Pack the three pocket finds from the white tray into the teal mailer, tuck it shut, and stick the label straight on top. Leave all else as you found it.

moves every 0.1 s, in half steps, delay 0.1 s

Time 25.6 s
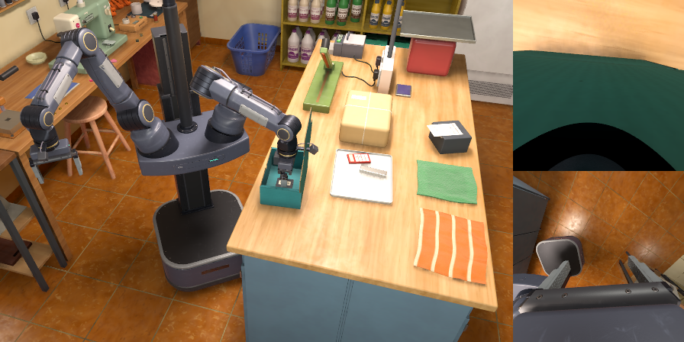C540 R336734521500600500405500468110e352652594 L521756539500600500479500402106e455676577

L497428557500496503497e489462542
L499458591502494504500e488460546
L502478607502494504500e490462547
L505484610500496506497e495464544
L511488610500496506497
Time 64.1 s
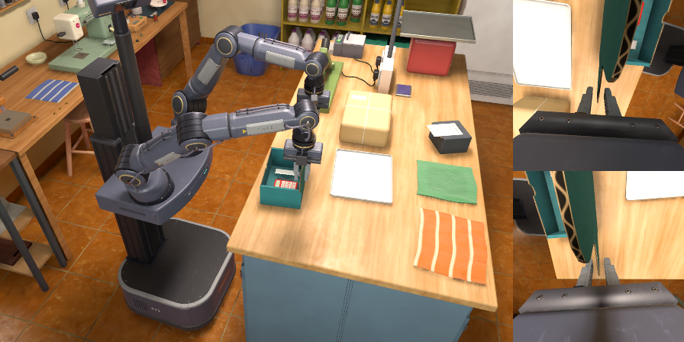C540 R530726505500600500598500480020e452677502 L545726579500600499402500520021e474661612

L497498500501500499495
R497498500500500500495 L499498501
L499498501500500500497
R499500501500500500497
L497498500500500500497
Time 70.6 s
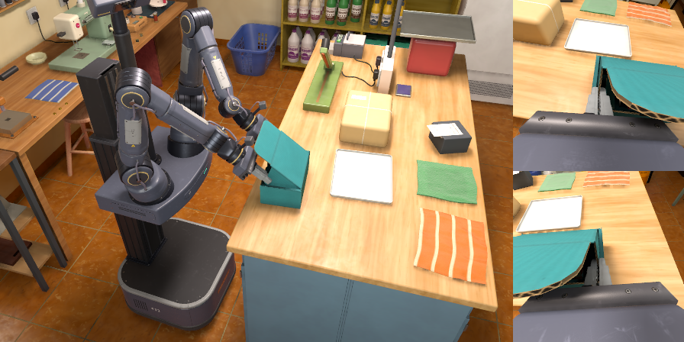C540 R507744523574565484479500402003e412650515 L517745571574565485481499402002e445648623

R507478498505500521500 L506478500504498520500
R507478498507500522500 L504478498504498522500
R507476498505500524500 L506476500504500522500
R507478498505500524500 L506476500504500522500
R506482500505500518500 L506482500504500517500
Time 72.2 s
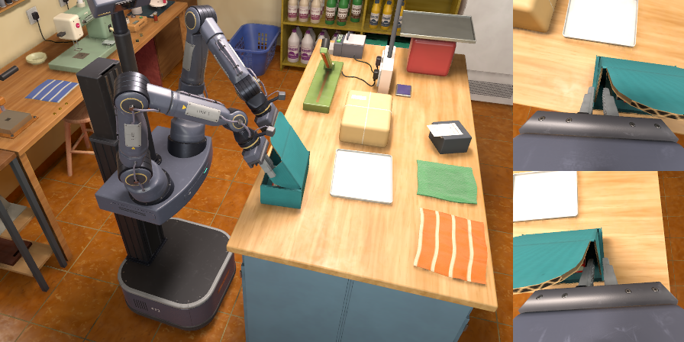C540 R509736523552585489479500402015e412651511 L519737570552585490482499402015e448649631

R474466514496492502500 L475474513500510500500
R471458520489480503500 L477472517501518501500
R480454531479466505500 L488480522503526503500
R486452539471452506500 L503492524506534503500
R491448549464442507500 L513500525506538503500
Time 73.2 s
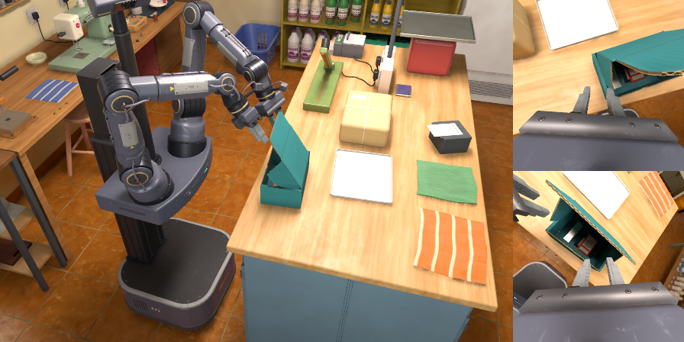C540 R501711542552585490556457429030e403649510 L520733579538588471436503423030e445650645

R513450545459436509500 L520512508506538503500
R529460537466444507500 L520516505506540503500
R532474527473456506500 L520516499506540503500
R528480520478464504500 L520516496504538501500
R519486512485476502500 L517516494504538501500
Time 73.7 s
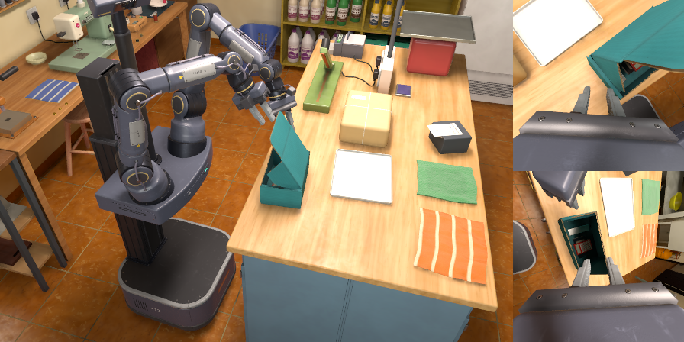C540 R506703550551585489581448472030e410650513 L525737580526590465416503446030e450651642

R510492507492486500500 L515516492506538503500
R503496503 L516514488506538503500
L518516486506538503500
R497498500500500500500 L515516487503538503500
L513514485503538503500
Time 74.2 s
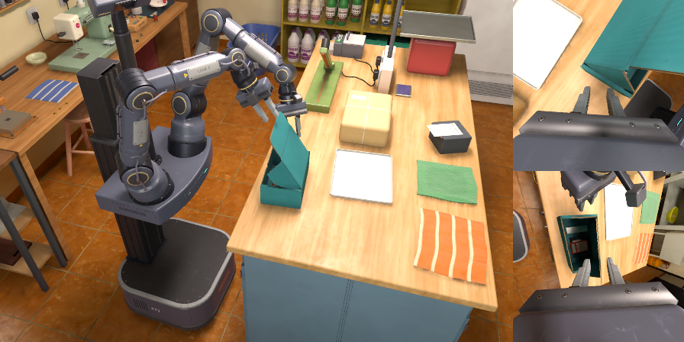C540 R509701552552585489583447483030e413650514 L530741577512592463403503477030e461654637

L513514485504538501500
L513514482506538503500
L512514484506536503500
L511512485504532501500
L508508491503522500500
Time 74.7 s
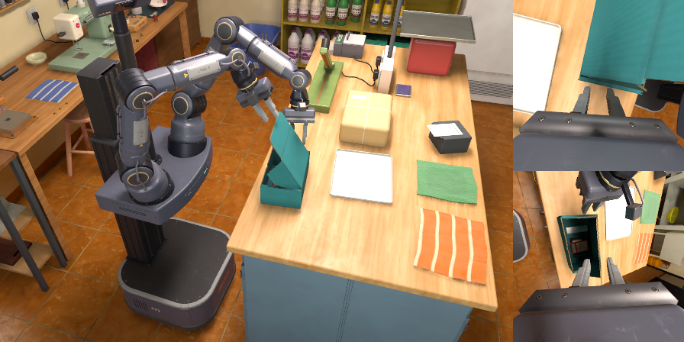C540 R509701552552585489583447483030e413650514 L534745573497594465401501510030e473659631

L504504493501514501500
L501500496500508500500
hold
L497500500500500500500
L497500500
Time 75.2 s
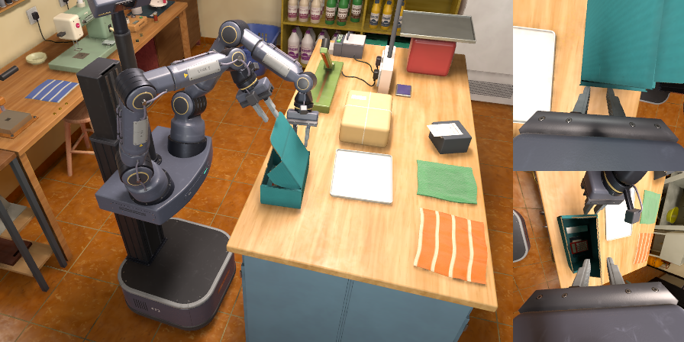C540 R509701552552585489583447483030e413650514 L535746572493594466402500520030e477662629

hold
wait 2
R503506500 L499506499
R508514500 L500514497500502500500
R517526496500502500500 L501518496
R521532498 L503516497500504500500
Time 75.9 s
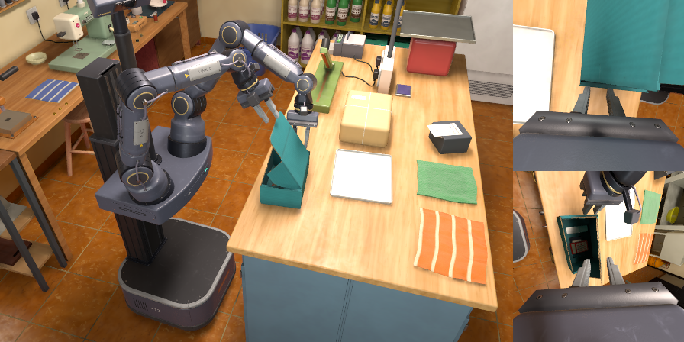C540 R510703552552585489583447483030e415651515 L535748572492594466402500521030e478663629

R518530498500502500500 L500508497
R511520499 L499504499
R504510498
hold
hold
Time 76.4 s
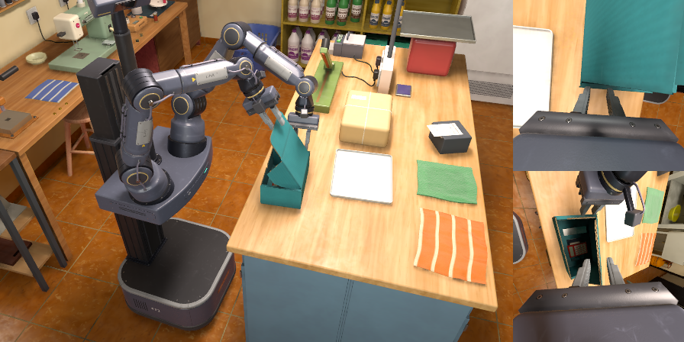C540 R514709551551585488583447482030e418651516 L536750571492594466402500522030e479663629

R497498500500500500495
hold
hold
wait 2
R499498499500500500495
hold
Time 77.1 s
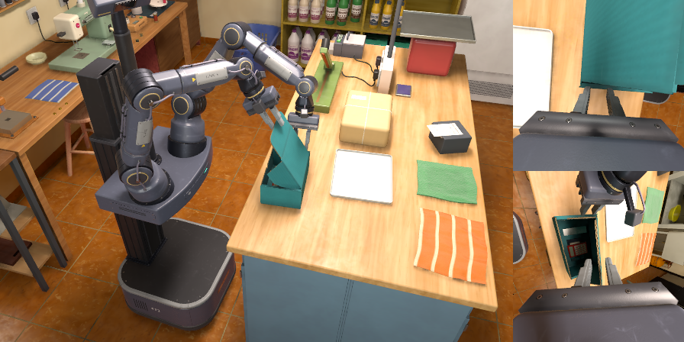C540 R514709551551585488583447482021e418651516 L536750571492594466402500522030e479663629

R499498499500500500495
hold
R499500501500500500495
hold
R497498500500500500497
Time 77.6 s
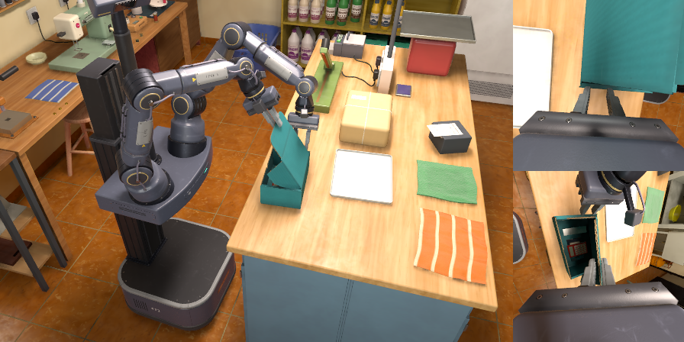C540 R514709551551585488583448482010e418651516 L536750571492594466402500522030e479663629

hold
R497498500500500500497
hold
hold
R497500500500500497500
R492504500500500494500
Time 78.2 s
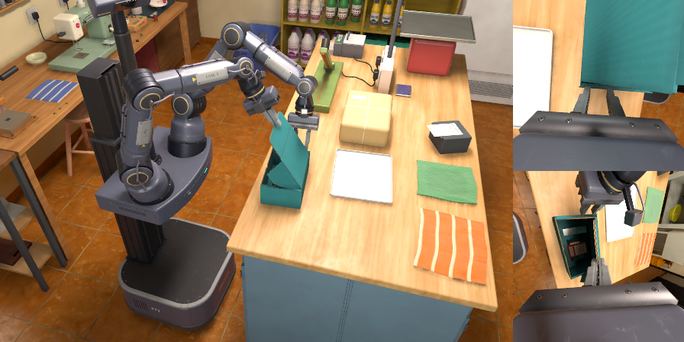C540 R514709551551585488583447481002e418651516 L536750571492594466403500522030e479663629

R485508502498500490505
R475518504495500482500
R464526507493500475500
R458534508491500468500
R457540509491500465500
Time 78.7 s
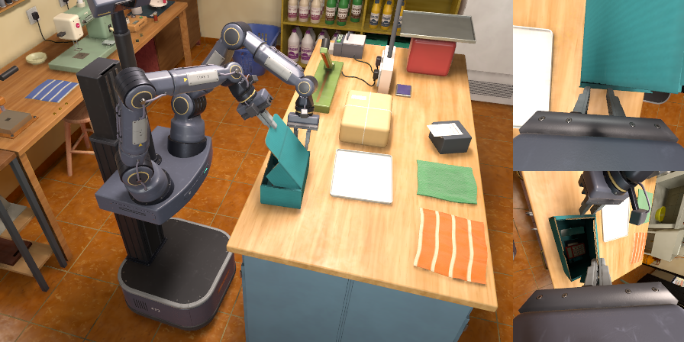C540 R509713552564575485573434483002e409649515 L536750571492594466403500522030e479663629

R458544508491500465500
R459546506491500465500
R462548506491500465500
R465550506491502465500
R471550506491502465500
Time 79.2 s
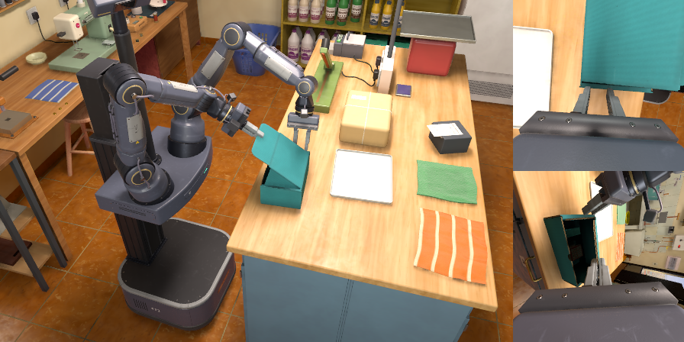C540 R499724555585549481548413489002e408648520 L536750571492594466403500522030e479663629

R475550504491502465500
R479546502491502465500e587522579
R486536501491502465500
R497512500490500464500
R508488497491502462500
